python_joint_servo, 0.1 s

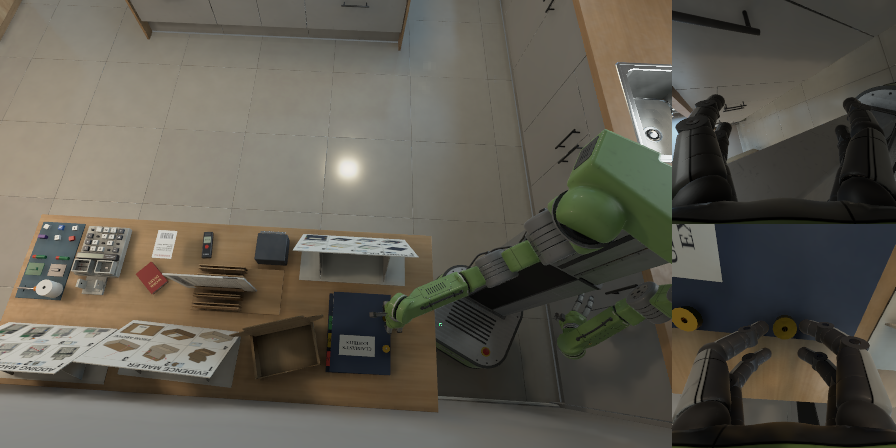R joints 37 -28 59 55 32 -103 140, 350 -402 822, 0 0 -100, -81 -58 0, 34, tips 18 -25 146, 18 25 147, -18 24 146, -18 -24 147. L joints -13 -39 18 58 40 -112 -137, -102 225 698, -81 13 -57, 58 -2 -82, 126, tips 19 74 147, 18 -74 146, -18 -74 147, -18 74 147. Torso joints 822. Base. Camera 596 -492 2199, -31 -19 -93, -52 85 0
right.servo_j([0.647, -0.492, 1.028, 0.954, 0.560, -1.798, 2.435])
right.gripper.move(0.034)
right.move_thumb(0.018, -0.025, 0.146)
right.move_index(0.018, 0.025, 0.147)
right.move_middle(-0.018, 0.024, 0.146)
right.move_ring(-0.018, -0.024, 0.147)
left.servo_j([-0.228, -0.679, 0.306, 1.018, 0.698, -1.958, -2.392])
left.gripper.move(0.126)
left.move_thumb(0.019, 0.074, 0.147)
left.move_index(0.018, -0.074, 0.146)
left.move_middle(-0.018, -0.074, 0.147)
left.move_ring(-0.018, 0.074, 0.147)
torso.move(0.822)
base.move(0.000, 0.000, 0.000)

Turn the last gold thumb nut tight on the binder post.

right.servo_j([0.676, -0.481, 0.985, 1.000, 0.569, -1.817, 1.877])
right.move_index(0.018, 0.026, 0.147)
left.servo_j([-0.229, -0.676, 0.304, 1.016, 0.698, -1.957, -2.392])
